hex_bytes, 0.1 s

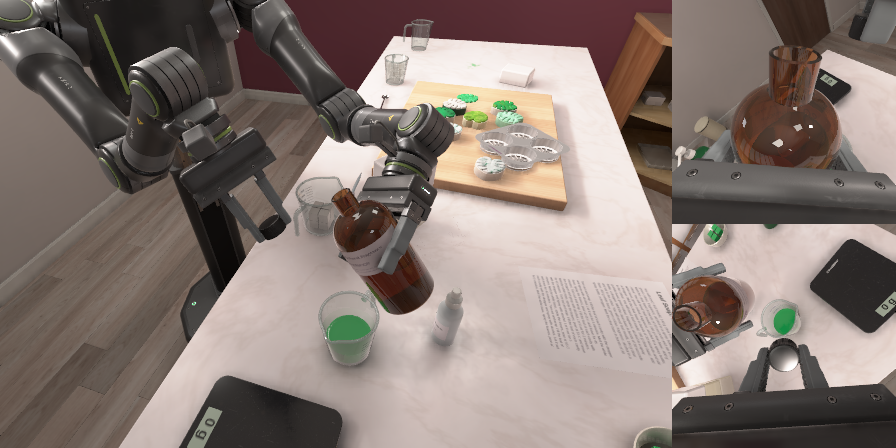R -101 340 378, 46 86 -21, -82 32 -48, 33. L 31 376 344, -45 51 -73, -53 51 68, 85. Camera 613, -2 67 74, 100 3 0

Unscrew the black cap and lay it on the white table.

77A8D48B27AF7AE84CC808008007FF80080080050D
